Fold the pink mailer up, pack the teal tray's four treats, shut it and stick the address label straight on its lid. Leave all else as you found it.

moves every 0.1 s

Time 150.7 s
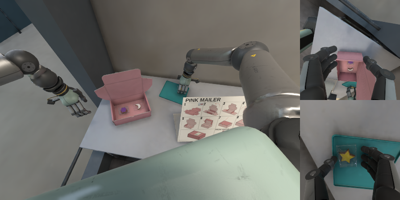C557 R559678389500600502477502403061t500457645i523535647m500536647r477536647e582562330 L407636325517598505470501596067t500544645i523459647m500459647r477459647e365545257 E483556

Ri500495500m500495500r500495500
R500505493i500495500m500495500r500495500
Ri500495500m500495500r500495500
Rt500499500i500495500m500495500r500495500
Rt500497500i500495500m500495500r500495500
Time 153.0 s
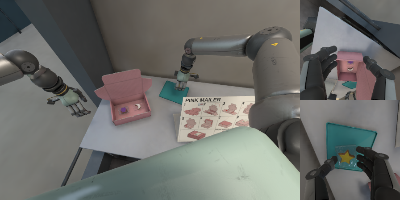C557 R548661380500600500484500401048t500459645i523524647m500524647r477524647e587550329 L407636325517598505470501596067t500544645i523459647m500459647r477459647e364545257 E483556

R455494471500492500500
R455494471501492500500
R454494472501493500500
R454494473501493500500
R454494474501492500500e472497509 Le501502502
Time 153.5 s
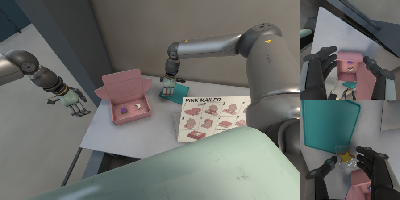C557 R523658365500600502498502400048t500459645i523524647m500524647r477524647e580549332 L407636325517598505470501596067t500544645i523459647m500459647r477459647e365545257 E483556

R453494475500491500500e468496510
R452493477500491500500e464497509
R452494479501491500500
R451493481501491501500
R451493482501490501500
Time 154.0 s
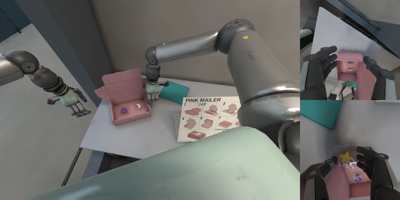C557 R497655353499600503515503401048t500459645i523524647m500524647r477524647e562548336 L407636325517598505470501596067t500544645i523459647m500459647r477459647e365545257 E483556

R452494484502490500500
R455502487502491500500
R462513489501492500500
R477527494
R491538499500498501500e481521497
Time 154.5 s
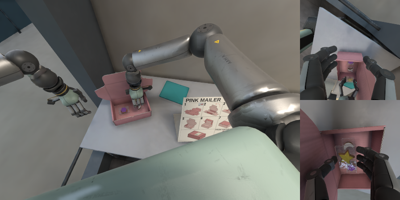C557 R476660347499600505530505405048t500459645i523524647m500524647r477524647e542553335 L407636325517598505470501596067t500544645i523459647m500459647r477459647e365545257 E483556

R500537502e489521497
R501531502
R501523500
R501517499
R502508499
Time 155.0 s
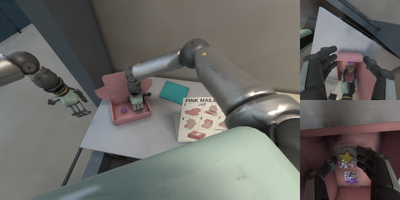C557 R474675348498600504530505405048t500459645i523524647m500524647r477524647e537562334 L407637325517598505470501596067t500544645i523459647m500459647r477459647e365546257 E483556

R502502499
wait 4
R502500500
hold
hold
hold
R502499500t500505499i500497499m500497499r500497499
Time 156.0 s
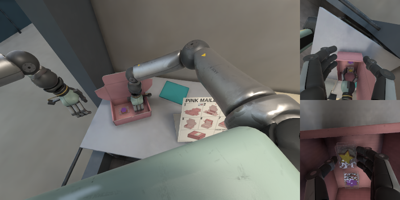C557 R475677348498600505530505405047t500459645i523524647m500524647r477524647e537563334 L407637325517598505470501596067t500544645i523459647m500459647r477459647e365546257 E483556

Rt500501500i500499500m500499500r500499500
R501499499t500499500i500501500m500501500r500501500
hold
Rt500499500i500502500m500502500r500502500
Ri500502500m500502500r500502500
Rt500497500i500503500m500503500r500503500
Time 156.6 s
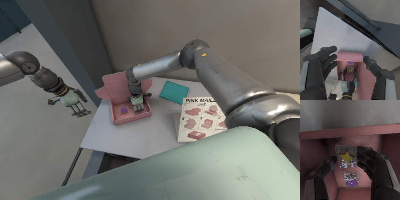C557 R475677348498600505530505405052t500457645i523526647m500526647r477527647e538563334 L407637325517598505470501596067t500544645i523459647m500459647r477459647e365546257 E483556

hold
hold
R501486499 L501496504t500496500i500504500m500503500r500503500
R501472499 L502493509501500501500t500493500i500507500m500507500r500507500
R502459499t500501500i500503500m500503500r500503500 L503492512t500490500i500510500m500510500r500510500
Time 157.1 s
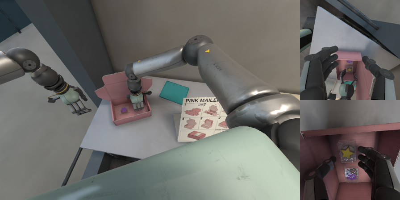C557 R475669348498600505530505405056t500454645i523528647m500528647r477528647e539559334 L407635328516599505471500596060t500540645i523463647m500462647r477463647e366545258 E483556

R505452497i500505500m500504500r500504500 L502493512500500501500t500488500i500511500m500512500r500512500
R514451500t500502500i500507500m500507500r500507500 L502493511t500492500i500506500m500507500r500506500
R524457504499500500500t500503501 L502492511500500501500t500494499m500503499r500503499
R535466509498500501500t500503501e538477501 L501492512t500499500i500501500m500501500r500502500
R543474512497500502500t500504500e544482498 L502492512t500497500i500504500m500504500r500504500
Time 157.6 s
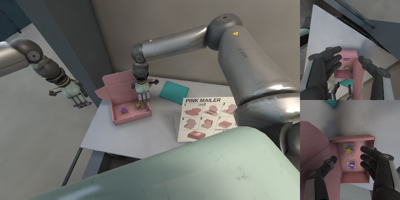C557 R487647351497600503530504405060t500457645i523535647m500535647r477535647e553545336 L407632334515599505471500596042t500531645i523471647m500471646r477471646e369543264 E483556

R547478513497500502500e546486495 L502493511500500501500t500496500i500503500m500502500r500502500e509493511
R547478512497499502500t500504500e545488492 L502493511t500487497i500507499m500506499r500506499e510490512
R546476514497499502500e543488490 L501492511501500501500t500498500i500502500m500502500r500502500e511488512
R542477516498500502500t500503500e536490489 L501493510t500496500i500503500m500503500r500503500e511491512
R529476525498501503500e522490492 L501492511500501501500t500503501i500499500m500499500r500499500
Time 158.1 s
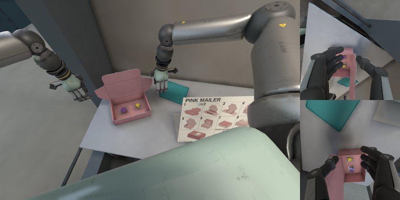C557 R508635358493600499530501405057t500461645i523535647m500535647r477536647e577537331 L407628340514599505471499596032t500525644i523476646m500475646r477475646e373537269 E483556

R514476534498502504500 L501493511i500499500m500499500r500499500
R496479540499504504500 L500494512
R483483539500504503500 L499494511501500501500
R485490524500502502500 L499496506
hold
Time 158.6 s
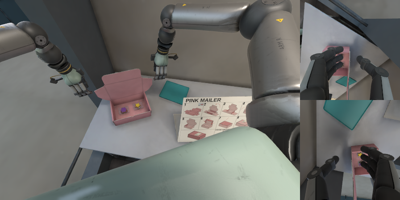C557 R507626376486599497526501403056t500462645i523535647m500535647r477536647e573534332 L407625346513599505472499596034t500526644i523475646m500475646r477475646e378535272 E483556

R500498498 L501498497
hold
hold
hold
hold
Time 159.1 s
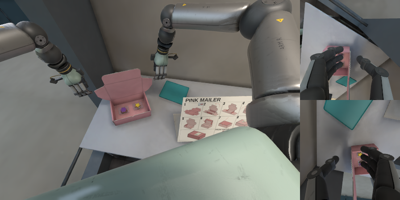C557 R507626377486599498526501403056t500462645i523535647m500535647r477536647e573534332 L407625346513599506472498596034t500526644i523475646m500475646r477475646e378536273 E483556

hold
hold
hold
R500499498
hold
hold
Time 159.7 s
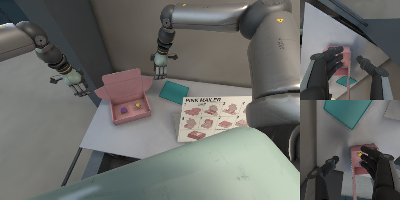C557 R507626376486599498526501403056t500462645i523535647m500535647r477536647e573534332 L407625346513599506472498596034t500526644i523475646m500475646r477475646e378536273 E483556

R493504497t500502500i500498500m500498500r500498500 L507505500t500499500i500501500m500501500r500501500
R487510495t500505500i500494500m500494500r500494500 L514510501499499500500t500496500i500505500m500504500r500504500
R485512495t500509500i500491500m500491500r500491500 L516512502
R485512495t500511500i500489500m500489500r500489500 L516512503500499500500i500505500m500504500r500504500
R485512495t500512500i500488500m500488500r500488500 L516512502t500500501i500501500m500500501r500500501
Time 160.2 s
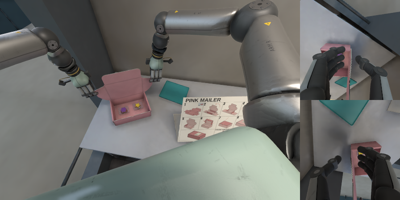C557 R501631375486599497526501403042t500468645i523528647m500528647r477528647e568537333 L414630347513599505470499595027t500523644i523479646m500478646r477478646e381538276 E483556

R485512495t500511500i500494500m500494500r500494500 L516512502500499500500t500495499i500502500m500502500r500503500
R485512494500500500500t500506500i500495500m500495500r500495500 L515512502500498499500t500500501i500501500m500501500r500501500
R487511495t500502499i500498499r500498499 L515511502t500497499m500502499r500502499
R491506497t500504499i500496499m500496499r500495499 L509506501t500491497i500505498m500506498r500506498
Rt500502500i500499500m500499500r500498500 Lt500499500i500501500m500501500r500501500
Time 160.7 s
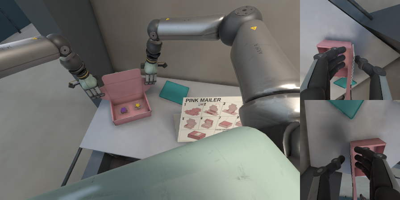C557 R493637373486599497526501403023t500478645i523519646m500519647r477519646e562541335 L421636349513599505468500595019t500518643i523483646m500482645r477482646e384542280 E483556

R500499498500500500500 Lt500494498i500503499m500503499r500503499
Rr500501500 Lt500503502i500498501m500499501r500498501
Rt500501500i500498500m500498500r500498500 Lt500502502i500500501r500500501
R501499499500501500500t500505500i500495500m500494500r500495500 L501499499500499500500t500499502i500503501m500503501r500503501
Ri500495500 L501500498500498500500t500496500
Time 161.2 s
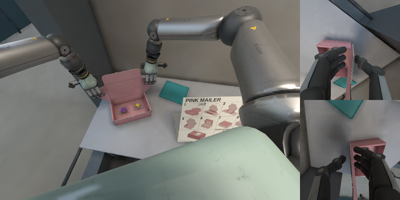C557 R494637373486599497525501403017t500481645i523517647m500516647r477516647e562541335 L421636349513599505468500595018t500518645i523484647m500483646r477483647e384542280 E483556

R500499499500501500500t500505500i500495500m500494500r500495500 L501500498500497500500t500495500i500505500m500504500r500505500
R500499498t500505500i500495500m500494500r500494500 L500499498500497500500t500495500i500505500m500505500r500505500
R500499498500501500500t500505500i500495500m500494500r500494500 L500499497500497500500t500495500i500505500m500505500r500505500
Rt500505500i500495500m500494500r500494500 L500499497500497500500t500495500i500505500m500505500r500505500
R501499499500501500500t500505500i500495500m500494500r500494500 L501499497500497500500t500495500i500505500m500505500r500505500
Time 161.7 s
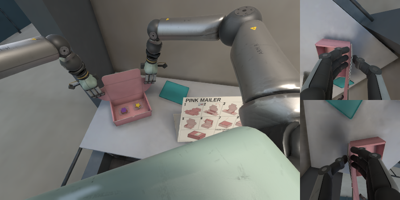C557 R493637372486599497523500403003t500488645i523510647m500508647r477509647e562541335 L421636348513599506462500593005t500512645i523490647m500489647r477490647e383543279 E483556

R501499499500501500500t500505500i500495500r500495500 Lt500495500i500505500m500505500r500505500
R501499498500501500500t500501499i500499499m500498499r500498499 L501499498500498501500t500497500i500505500m500505500r500505500
R501499498500502500500t500508496i500497498m500495497r500495497 L500499498500496501500i500501500m500501500r500501500
R501500496500508500500t500515492i500493496m500491495r500492495 L502499496500491500500t500491496i500504498m500503498r500505498
R501499494500515500500t500520489i500491496m500489495r500489495 L503500494500485500500t500483491i500507496m500506496r500509495
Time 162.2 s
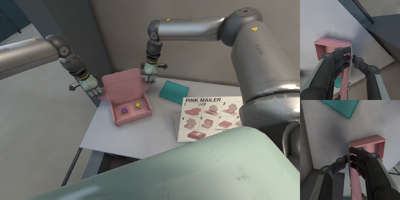C557 R494637372486599498515500401000t500490644i523506645m500506646r477506646e563541335 L422636347512599507452500588000t500510646i523494647m500493646r477492647e383543278 E483556

R501498492500518500500m500489495 L503500493500482500500t500478487i500510495m500510495r500512494
R501499492500518500500e504502500 L504499493500482500500t500479488m500509496
R500499492500518500500e501502500 L504499494500482500500m500510496r500513494
R499499492500518500500e502504500 L505499495501482500500t500480489r500514494
R499500492500517500500e501504500 L505500494500482500500
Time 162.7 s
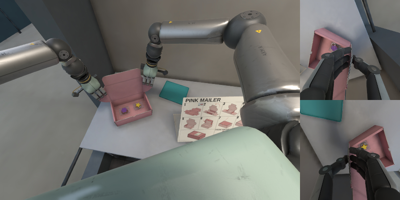C557 R494637368487599502484500401000t500490644i523506645m500506646r477506646e567543334 L423636345510599510428500570000t500508645i523495646m500493646r477491647e380546277 E483556

R498498493500517500500 L505498495500482500500
R498498493500518500500 L506499495500482500500e502500502
R498499493500518500500 L506499496500482500500e503497503
R498499493501517500500 L506499497500482500500e506493505
R497499493500518500500 L506499496500482500500e505495504
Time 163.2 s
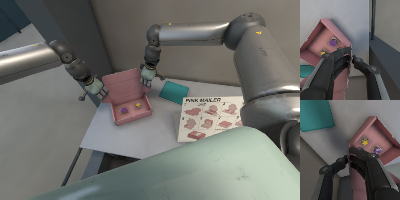C557 R492637365488599508450501413000t500490644i523505645m500506646r477506646e567544334 L426636343506599513408500539000t500508645i523495646m500493646r477491647e380545277 E483556

R497499493500518500500 L506499496500482501500
R496499493500518500500 L506499497500482501500
R496499494500517500500 L507499498500482500500
R496499495500518500500 L507499498501482500500
R495499495500518500500e490496501 L507499498501482500500e508496507
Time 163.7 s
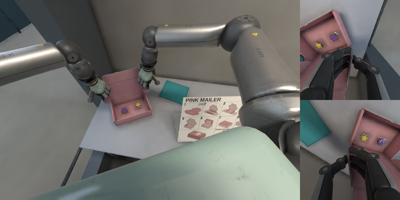C557 R491636363491599510426500432000t500490644i523505645m500506646r477506647e565546335 L429636342501599514400500510000t500508645i523495646m500493646r477492647e382545279 E483556

R495499495500518500500e489491501 L507499499500482500500e511492509
R495499495500518500500e488493501 L506498499500482500500e510495508
R495499495500518500500e488495501 L506499499500482500500e511494508
R494499496500518500500e487493501 L506499500500482500500e512493508
R494499497500518500500e486496501 L506499501500482500500e511498508
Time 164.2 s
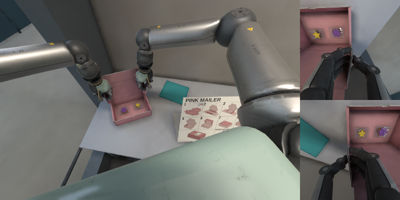C557 R487637361495599513407500464000t500490644i523505645m500506646r477506647e560542335 L433636343497599514404500473000t500508645i523495646m500493646r477492647e387541282 E483556

R494499497500518500500 L507499501500482500500e510506508
R495500496502516501500 L506500499502483501500e507509506
R500503490508510502500e504510501 L506503492508490503500e500506500
R505506484514504504500 L506506485514497505500
R507509482517501506500 L506508481517500506500i500508497m500509496r500515493
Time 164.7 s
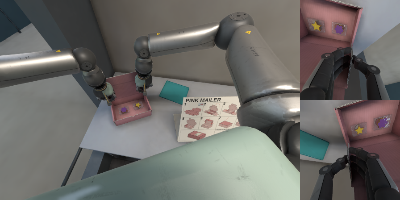C557 R487638357493596528402498482000t500490644i523505645m500506646r477507647e560544335 L436638340489596526410502456000t500508645i523495646m500493646r477491647e388543283 E483556

R506511482518500506500 L506510481518500506500
R506512484518500506500 L505511484518500505500
R505513485518500506500 L504512485518500505500
R505515485517500506500 L504514486518500505500
R504516486516499507500e500519501 L505514486517501504500
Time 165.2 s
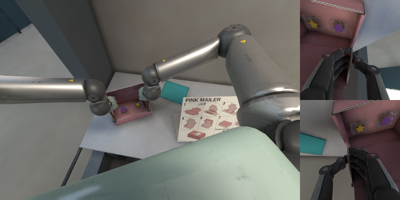C557 R489645349482581556402492480000t500491644i523505645m500506646r477507647e563552336 L438644332481581556410507458000t500508645i523495646m500493646r477492647e388550284 E483556

R505516487514496506500e506517499 L504515487515504503500
R506518488511494504500e512514497 L503516488512505503500
R505519489508495503500e511508498 L502517489509504502500
R504520490506497502500 L502518490507503501500
R503521492506498502500 L501519491506502501500i500510495
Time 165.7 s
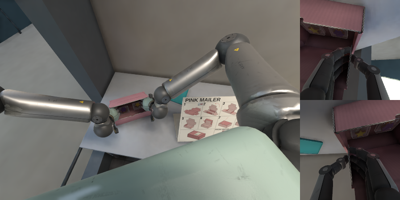C557 R491654344472568568405489471000t500491644i523505646m500506646r477506646e566558335 L440653327482567572406511466000t500508645i523494647m500493646r477493646e389560284 E483556

R502520493505499502500 L501518492505501501500e508509503
R502513497503500501500 L500511495503500501500e508505504
R501506499 Le504499502
L500501498
hold
Rt500514494i500494497m500491496r500492497 Lt500485492i500508496m500507497r500510496
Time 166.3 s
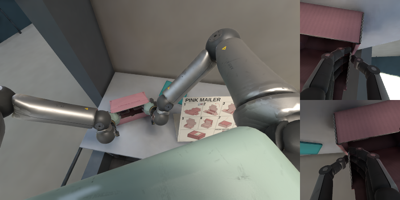C557 R492657343470563572405489470000t500491644i523505646m500506646r477506646e557555336 L440657326481563575406511468000t500508644i523494647m500493646r477493646e391564285 E483556

R500499501497499498500t500505498i500498499m500497499r500497499 L500497500497500499500t500495498i500503499m500502499r500503499
R500496503496499498500t500499500i500501500m500501500r500501500 L499494501496500499500t500501500i500499500m500499500r500499500
R500494504496500497500 L499492502495500500500
R500493504496500497500t500499500i500501500m500501500r500501500 L500491502496500500500i500499500m500499500
R500492503496499498500i500502500m500501500r500501500 L500491502496500500500t500500499i500498500m500499500r500500499
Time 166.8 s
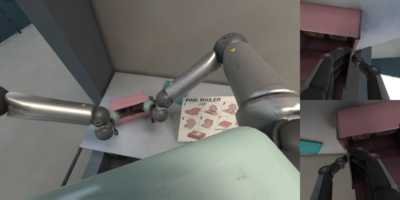C557 R492655344472567569405491470001t500488645i523506646m500507647r477508647e566558335 L439655327482567572406509468001t500511645i523493647m500492646r477491646e389562284 E483556

R499491503497499498500t500498500i500504500m500503500r500503500e513504497 L499490502497500500500t500502500i500496500m500497500r500497500
R499491503498499498500t500493500i500508501m500509500r500508500 L499491502497500500500t500507500i500491500m500493500r500493500
R500491502498500497500t500488500i500512501m500512500r500511500 L499491502497501500500t500512500i500489500m500490501r500489501
R499491502498500497500t500483499i500513500m500514500r500513500 L499491502497501501500t500514500i500487500m500488501r500488501
R499491501498499498500t500486500i500513500m500513500r500513500 L499490500497501501500t500513499i500488499m500487500r500488500
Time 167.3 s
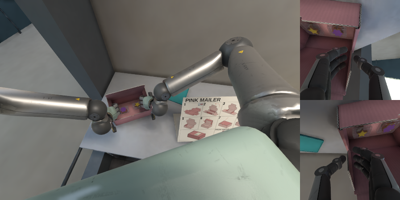C557 R491651346474571565405494469022t500478645i523517646m500518647r477518647e570560334 L439650328482571568405507468020t500520645i523483647m500483647r477481647e388557283 E483556

R502487497499498497500t500491500i500510500m500510500r500510500 L501487496497502502500t500510500i500489500m500489500r500490500
R504483492500497496500t500497500i500507500 L502483491498503503500t500506500i500493500r500494500e506488504
R505481488500497496500 L503481487498503503500e510480509
R505478485499498497500e485482505 L504478485497502502500e517469511
R506471479497499497500e471462506 L506471479496501501500e525452513
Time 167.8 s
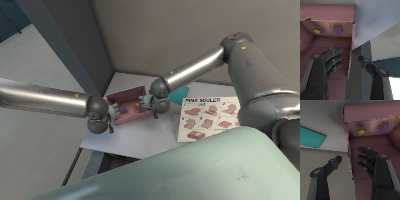C557 R493643341475574562407498464040t500470645i523528646m500528647r477528647e567555335 L440642324483574565404502473039t500529645i523473647m500472647r477472647e392548286 E483556

R508466476497500497500e462446504 L507466475495500500500e533443511
R506476483498501497500e473459500 L504476482e523459505
R503492493
L500500499499499500500
hold
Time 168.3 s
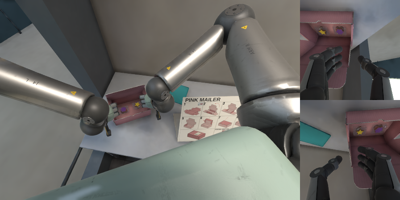C556 R496633336477577560407500464040t500470645i523528646m500528647r477528647e557540336 L441632317483577562404500472040t500529645i523472647m500472647r477472647e401531290 E483556

hold
hold
hold
hold
hold
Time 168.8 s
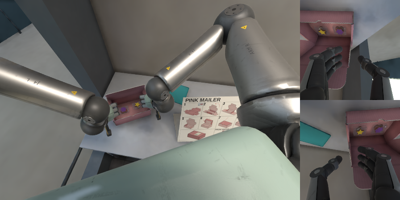C557 R496633335477577560407500464040t500470645i523528646m500528647r477528647e556540336 L442632317482577562404500472040t500529645i523472647m500472647r477472647e401531290 E483556

R499499499
hold
hold
hold
R506494498497498497500t500496500i500504500m500504500r500504500e517489497 L492498498498505498500t500503500i500496500m500497500r500497500e465495479
R512489498493495494500t500493500i500508500m500508500r500507500e531478494 L484497498495510495500t500507500i500493500m500493500r500493500e431497452
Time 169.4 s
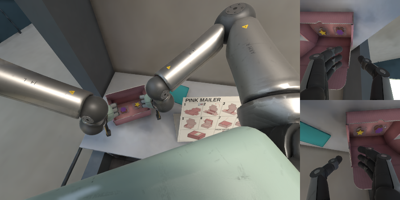C557 R496633335478577559407500464040t500470645i523528646m500528647r477528647e558538335 L441633317483577561404500473040t500530645i523472647m500472647r477472647e396530287 E483556

R513486496491493493500t500489500i500510500m500511500r500510500e538475490 L480494498495512493500t500510500i500490500m500490500r500490500
R513486496491492492500t500488500i500512500m500512500r500512500e538481489 L479494498495513492500t500512500i500489500m500489500r500488500
R514484497491492492500t500487500i500512500m500512500r500512500e535487489 L480493499495514492500t500513500i500488500m500488500r500488500
R513483499490491491500t500487500i500512500m500512500r500512500 L479493500494515491500t500513500i500488500m500488500r500488500e453520426
R510482501490490491500t500487500i500512500m500512500r500512500 L479494501494515491500t500513500i500488500m500488500r500488500
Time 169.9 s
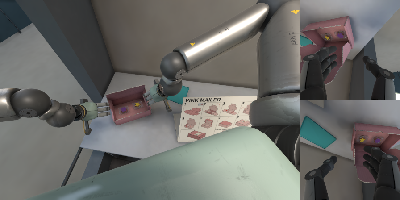C557 R504626335483588543413507451068t500457645i523543646m500543647r477543647e577527330 L431630317506584555401511495067t500543645i523458647m500458647r477458647e362535250 E483556

R505481502491488491500 L479496500496516490500t500513500i500488500m500488500r500488500
R498480502492487492500 L481498499498516489500t500513500i500488500m500488500r500488500
R491479503493486493500 L485501497500515488500t500513500i500488500m500488500r500488500
R486480504495485493500 L490503496502514488500e493520470
R483479505495484494500e483482498 L495506495505513487500
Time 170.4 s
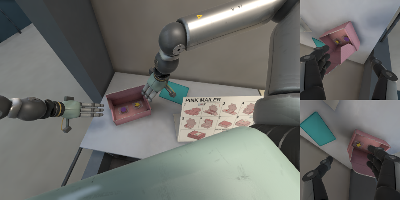C557 R502614336489596525431511428089t500446645i523553646m500553647r477552647e578520327 L421629317540580544409532524105t500562645i523439647m500439647r477439647e354544225 E483556

R481479505495484495500e480476496 L499509494507511487500
R481479505496484495500e477476496 L504511493508510487500
R481480505496485495500 L508513493509509486500
R481480506496485495500 L511515493511507486500
R480481506497484495500 L512516493512506486500e501522497
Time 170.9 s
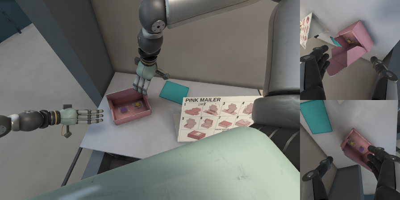C557 R491604339493599514456510410089t500446645i523553646m500553647r477553647e567510325 L424636314566560546425547546109t500564645i523438647m500438647r477437647e353553218 E483556

R479485506497483496500 L513516492512505486500
R478488506498483496500 L514516492512505486500
R478492507500484497500 L515515493512505487500
R478496508501483497500 L515516492512505486500
R478500509501483498500 L515516493512505486500
